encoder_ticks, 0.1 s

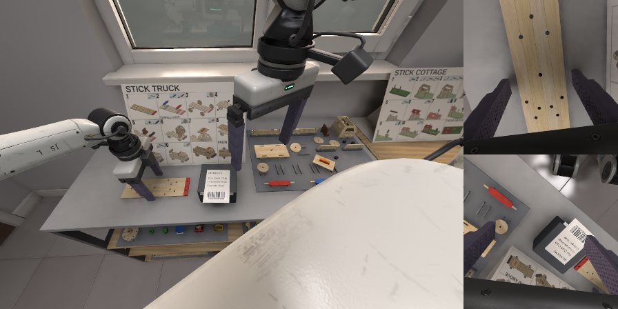R joints -13 133 37 132 -47 76 -125, 295 -228 247, 0 0 -100, 0 100 0, 128. L joints 92 10 -107 74 -83 75 -58, 511 30 28, 0 0 -100, 86 -50 0, 88. Torso joints 268. Base. Head -33 49. Camera 135 -43 499, 55 -36 -75, -55 -84 0
1899,3557,2472,3545,1515,2908,628,128,3098,2165,830,2886,1106,2897,1385,88,268,0,0,2048,1671,2602

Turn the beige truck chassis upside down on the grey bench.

1900,3557,2472,3545,1515,2908,628,128,3085,2160,824,2877,1099,2886,1384,88,268,0,0,2048,1671,2602
